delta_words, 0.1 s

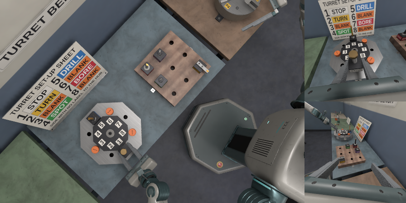R 356 935 421, -75 57 -34, -41 0 91, 128. L -114 1080 -151, -55 66 51, 67 0 74, 48. Camera 1221, 1 100 6, 100 -1 0

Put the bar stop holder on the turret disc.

R right 0 tipaway 0 L right 2 down 10 tipaway 0 close 10
